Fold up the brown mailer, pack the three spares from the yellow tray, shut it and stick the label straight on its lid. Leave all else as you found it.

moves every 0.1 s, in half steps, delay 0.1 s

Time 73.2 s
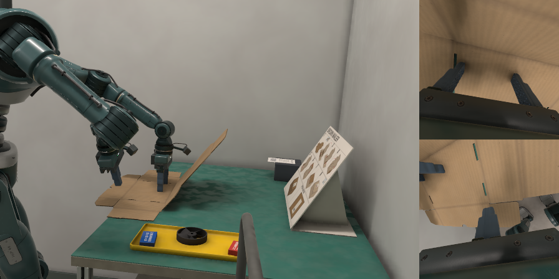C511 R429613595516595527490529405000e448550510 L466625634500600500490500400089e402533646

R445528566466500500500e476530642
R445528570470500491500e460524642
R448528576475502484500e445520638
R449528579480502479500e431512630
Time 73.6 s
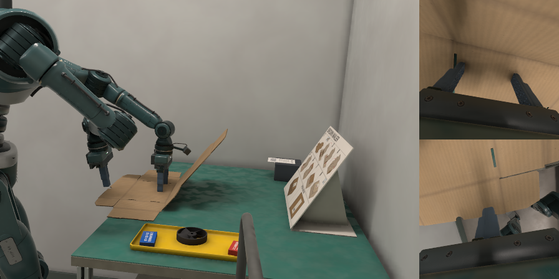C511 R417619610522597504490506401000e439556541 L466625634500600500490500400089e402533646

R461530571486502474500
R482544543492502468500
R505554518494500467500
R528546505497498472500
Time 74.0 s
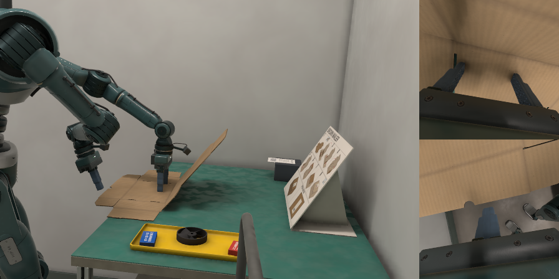C511 R412628620544589495489499401000e424558560 L466625634500600500490500400089e402533646

R536526499499498480500
R528484497500500491500
R520448499e534480495
R529434498502500499500e548466497
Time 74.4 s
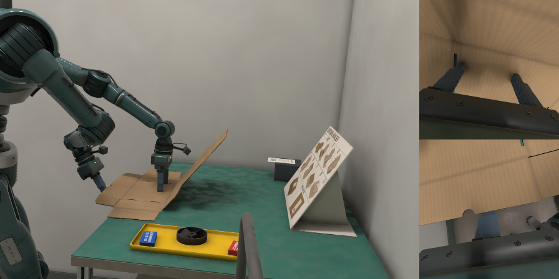C511 R417626620552585494490500401000e425557560 L466625634500600500491500400089e402533646

R538434498501500497500e547464495
R548444497500500496500e541468492
R560456493498500492500e537472489
R571470493499500485500e531476490
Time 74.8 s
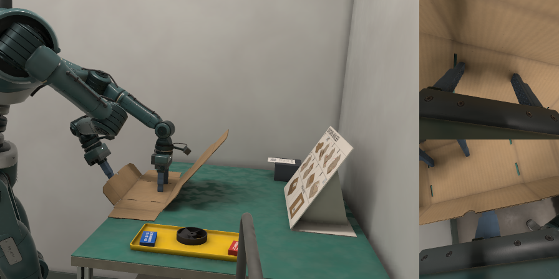C511 R426614619555583495490500400000e434550559 L466625634500600500491500400089e402533646

R578484492498500479500e523482492
R577502491497502477500e513490495
R570516492498502479500e507496496
R555522493499500485500
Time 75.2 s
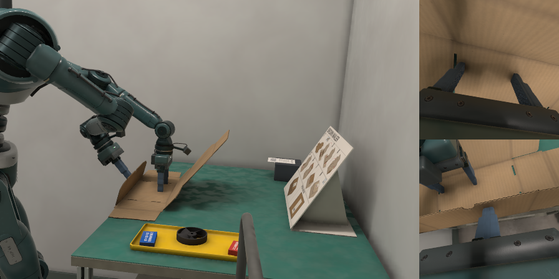C511 R441613618567574493490500401000e437548558 L466625634500600500491500400089e402533646

R538520495498500492500
R521512498
R506502499501500502500
R489492501501500511500
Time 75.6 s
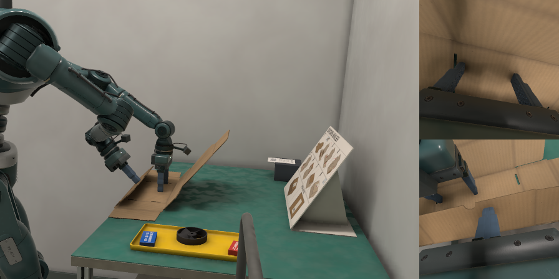C511 R445615617570571493490500400000e437548557 L466625634500600500491500400089e402533646

R476486502501500520500
R467486502503500526500
R462486500503500530500
R458490498504500532500
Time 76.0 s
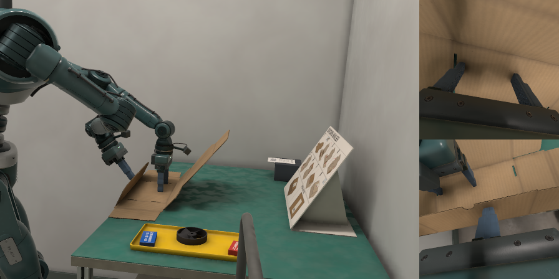C511 R438612617556583495490500400000e440547555 L466625634500600500491500400089e402533646

R459496495503500530500e512502480
R457502491503500530500e509504479
R458506489503500530500e506508477
R462508489503500528500
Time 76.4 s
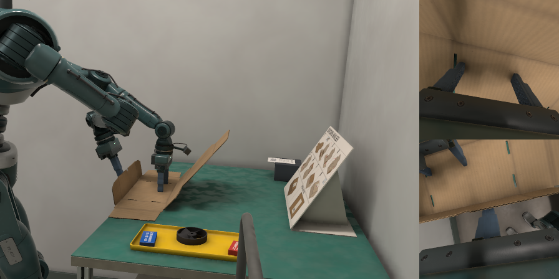C511 R428612615535594497490500400000e441548550 L466625634500600500491500400089e402533646

R471506493502500521500
R485504497
hold
hold
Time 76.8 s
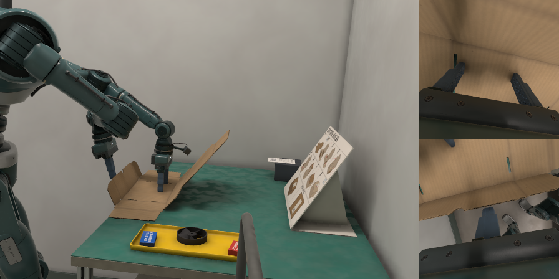C511 R424612614526596497490500400000e441550548 L466625634500600500491500400089e402533646

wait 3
R504500503
R504500503501500502500
R503502501
hold
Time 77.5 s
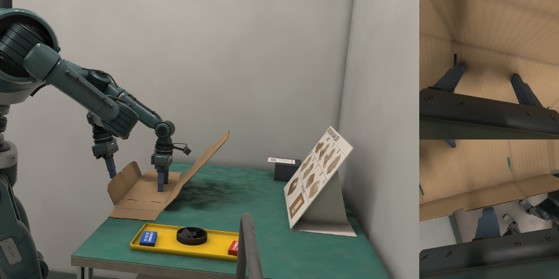C511 R424612614526597498490501400000e442550547 L466625634500600500491500400089e402533646

hold
R492506486504500503500 L496500500
R485510467510502506500 L492486498
R474516448518502508500 L472480486
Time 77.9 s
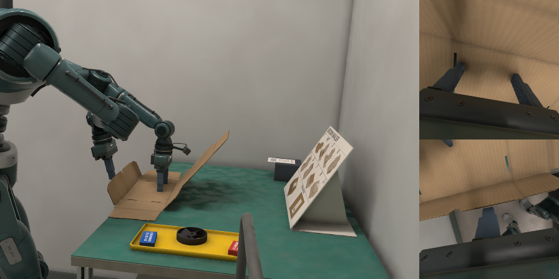C511 R423613611524597501489504401000e443551542 L466624634500600500490500400090e402531649

R464520433524504510500 L444486471e489462556
R463522427524504512500 L426498463e488464550
R465522430523502513500 L423506462e487476539
R472518444519502510500 L428508468e490484528
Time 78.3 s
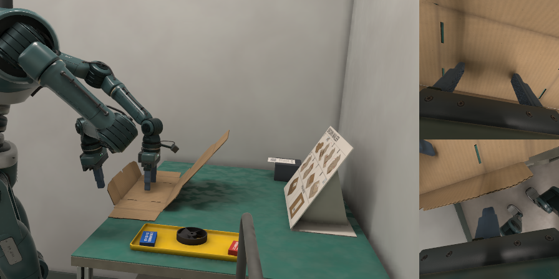C511 R415618595515597518486520403000e444556520 L451623626501600500490501400090e399524659

R481510465513502507500 L438508477499500503500
R490506481 L453506489
R497502495501500502500 L465504498
L477502503498504501500
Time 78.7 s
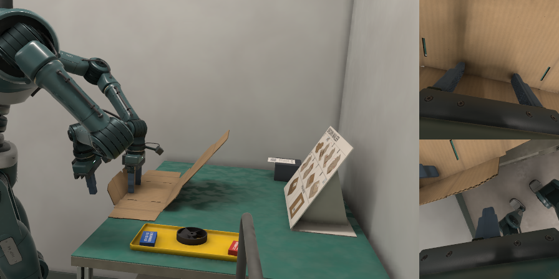C511 R412619590512596524484526405000e443556512 L440624623500600500490500400090e396522664

L482500505500508500500
L485500506500508500500
L491500505500506500500
L510492506500504500500
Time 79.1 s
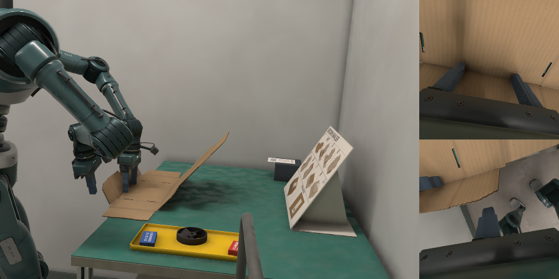C511 R412619590512596524484526405000e443556512 L437624624500600500485500401090e395522666

L535484511
L562484519
L581490525
R500502500 L589496530e522520456
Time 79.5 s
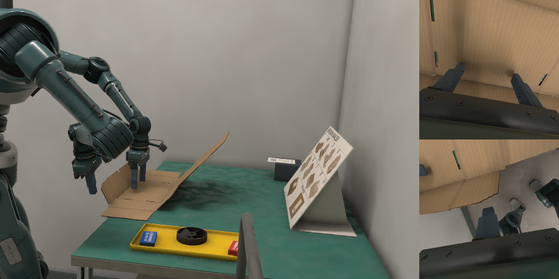C511 R412619590512596524484526405000e443556512 L450621629500600500484500401090e397523662

L586500529e524524444
L563512521
L533526512
L514532504
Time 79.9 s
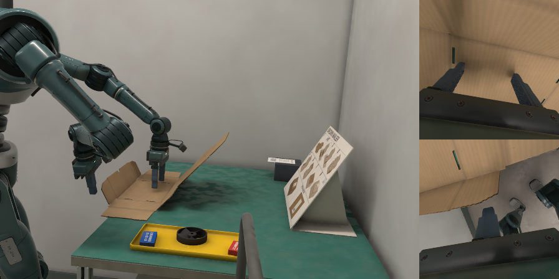C511 R412619590512596524484526405000e443556512 L463623633499600499484499401090e401530651

L503528501
L500516500
hold
hold
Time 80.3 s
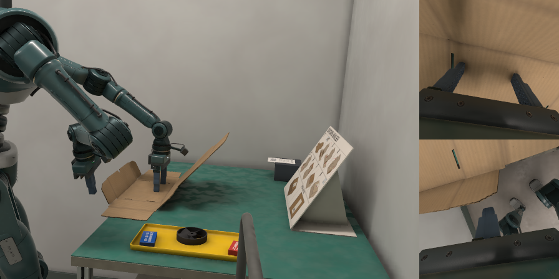C511 R412619590512596524485526405000e443556512 L464625633500600500484500401089e401531649

hold
R520504494501498497500
R541508487499498494500e514482483
R564514479497500490500e518478479
R577514479496502488500e517478477
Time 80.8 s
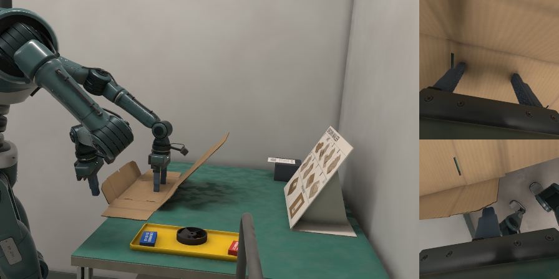C511 R418620588515596524486526404000e446553509 L464625633500600500484500401089e401531649

R578504490490502494500e518476495
R572494511486500503500e522474520
R560490531481500510500e523476547
R550492542476500515500
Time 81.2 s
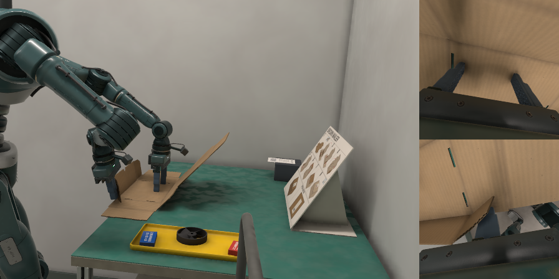C511 R434621588517597516486518403000e450548513 L464625633500600500484500401089e401532649

R536494551477498517500
R524500553482498517500
R512502543490500515500
R504504532498500508500
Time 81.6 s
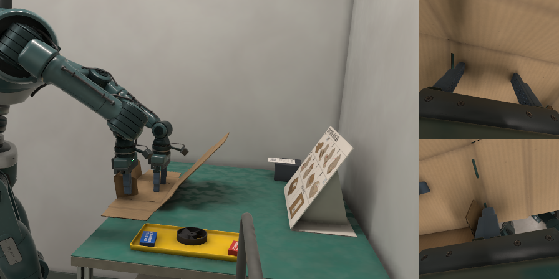C511 R441620599505600500486501401000e451546528 L464625633500600500484500401089e401531649

R494510535501500506500
R484514543501500506500
R480516543
R482514535
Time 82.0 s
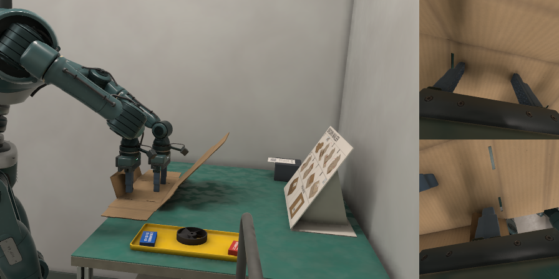C511 R438622607500600500486500401000e448548536 L464625633500600500484500401089e401531649

R490508519
R500502504503500501500e503496501
R520496494509500500500e513490477
R542492484516500496500
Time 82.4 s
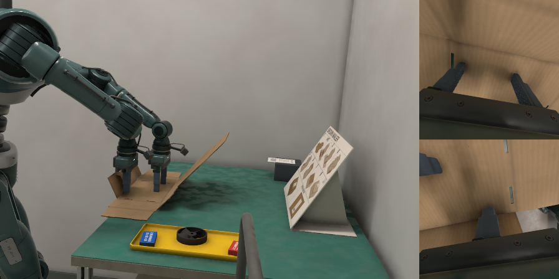C511 R437623610500600501486501401000e448548536 L464625633500600500484500401089e401531649

R562490467521500493500
R570488449522502490500
R561492427516504487500
R547500409508506485500e508482400
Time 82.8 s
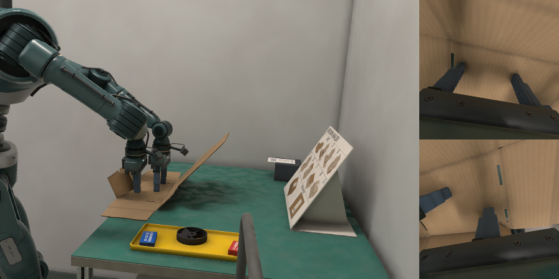C511 R450620601507598517486517403000e452545516 L464625633500600500484500401089e401531649

R537502403507512487500e500480398
R535500404510518490500e488482393
R538500407516520491500e476480392
R547502414520522491500e471476400
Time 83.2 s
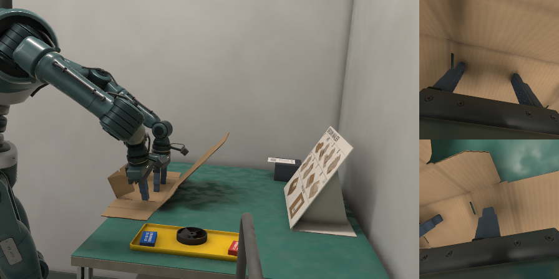C511 R458620580518596523477527406000e450541493 L464625633500600500484500401089e401531649

R568502441523520497500
R587502472525514500500
R583504498528512501500
R563506516530510502500
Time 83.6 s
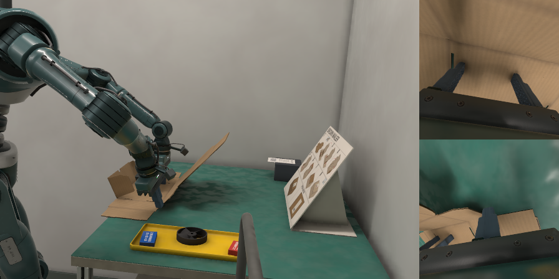C511 R474620569524590537466544417000e446537483 L464625633500600500484500401089e401531649

R539506531531508504500
R517504541532506505500
R501508540530506505500
R491510534526506502500
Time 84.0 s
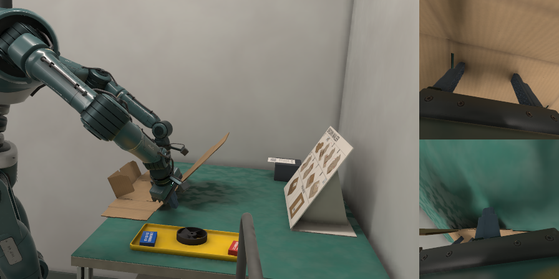C511 R481621576524579557460561432000e445541484 L464625633500600500484500401089e401531649

R483510523515504503500
R473504510505500502500
R456486508
R444472510e479510477
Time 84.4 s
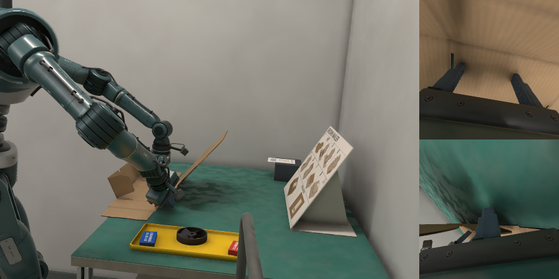C511 R476622580524573564458567439000e441545482 L464625633500600500484500401089e401531649

R446466527497500499500e489510492
R456466544496498500500
R470476562491492505500
R483488570486488508500
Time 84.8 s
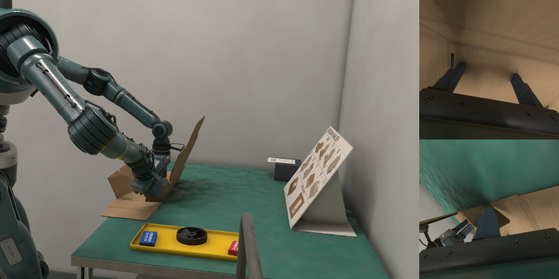C511 R464615587524575562458565437000e441547485 L464625633500600500484500401089e401532649

R498502564484488509500
R506510554486488508500
R512514539489490506500
R515516528491492505500
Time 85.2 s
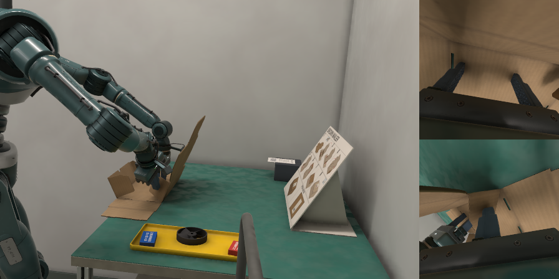C511 R464615600514583555461555426000e447548499 L464625633500600500484500401089e401531649

R522520524491492505500
R526520523491492505500
R518514513
R507506505499498503500
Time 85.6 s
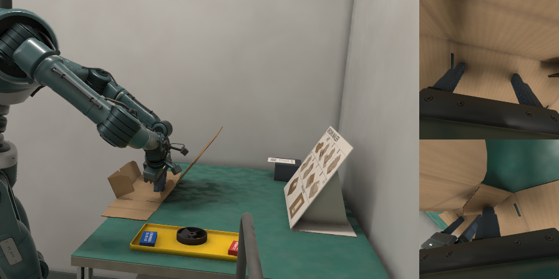C511 R468618605508586550464549421000e450547507 L464625633500600500484500401089e401531649

hold
hold
hold
R483502507494492497500
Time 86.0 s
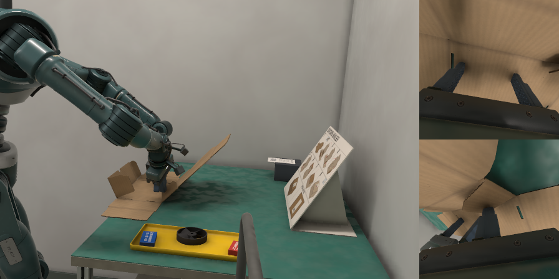C511 R468619605507586550464549421000e450547508 L464625633500600500484500401089e401531649

R461504512487484493510e507494521
R444504519484478491507
R439498521482476492495
R450474518486480494500
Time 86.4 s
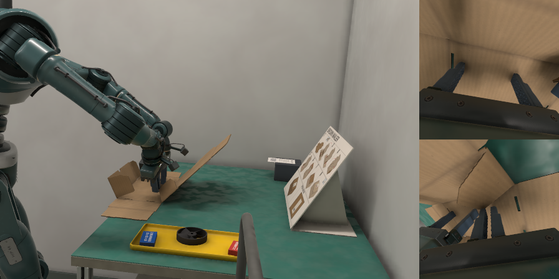C511 R458619608506590542478543412001e451547514 L464625633500600500484500401089e401531649

R467446506490488494509
R473434476493500495500
R476434447494510497519e512470455
R473442428494516497500
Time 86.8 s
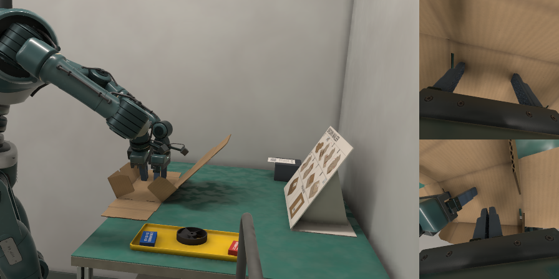C511 R450607605508593536484537408012e454541510 L464625633500600500484500401089e401531649

R470454419495518496510
R465476414502514495500
R463498413511506494505
R462522416520500496500
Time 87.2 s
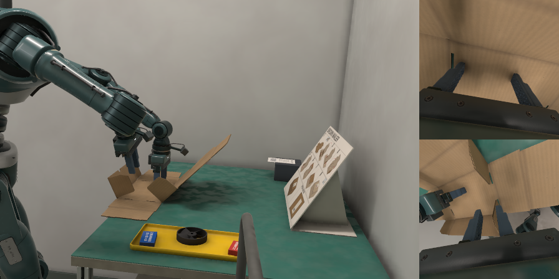C511 R443598587516592535477538411030e450539492 L464625633500600500484500401089e401531649

R461538423528494497503e444484383
R461546428532490496500e437474391
R462546430532488496504
R464544433529488496500
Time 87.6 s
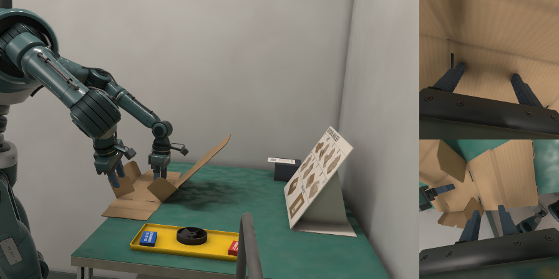C511 R435606570517582555482557420038e437534468 L464625633500600500484500401089e401531649

R467540438528490497500
R472548456525492496500
R482564483520492496500
R490568507515494499500
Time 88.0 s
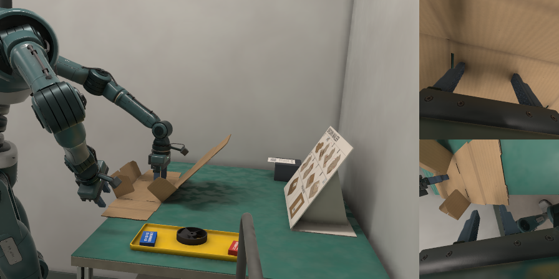C511 R428616558515568571489573432038e424536459 L464625633500600500484500401089e401531649

R500554530509498500500
R507518539502500499492e498538522
R507464530e519494506
R510428522498500501480e535464497
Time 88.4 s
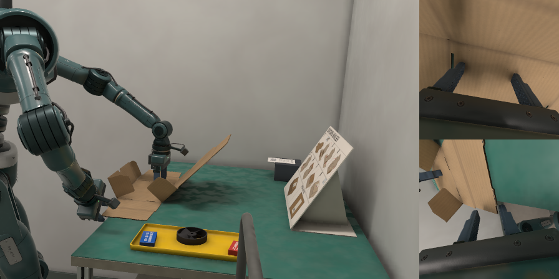C511 R427623564514564575491576436035e422543462 L464625633500600500484500401089e401532649

R519422522498500501500e545456503
R525428530494500501487
R527436533485500501500
R525448534477502503496
